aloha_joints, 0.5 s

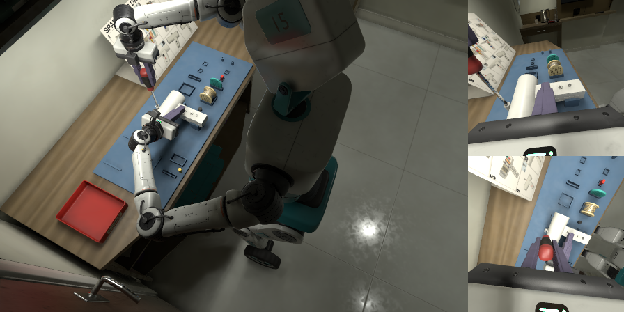R joints 114 1 -119 43 -53 89 117, 589 -62 221, 0 0 -100, -99 -16 0, 29. L joints 64 30 -79 83 -54 45 -70, 484 -74 84, -6 -89 -45, -100 7 0, 0. Torso joints 329. Base. Camera 21 482 1091, 17 -40 -90, -92 -39 0
[1.119, 0.525, -1.386, 1.448, -0.944, 0.789, -1.221, 0.00, 1.986, 0.011, -2.078, 0.752, -0.926, 1.561, 2.035, 0.23, 0.329, 0.000, 0.000, 0.000]

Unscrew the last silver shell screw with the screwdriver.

[1.120, 0.524, -1.390, 1.445, -0.948, 0.792, -1.218, 0.00, 1.950, 0.018, -1.988, 0.748, -1.019, 1.587, 0.876, 0.00, 0.329, 0.000, 0.000, 0.000]
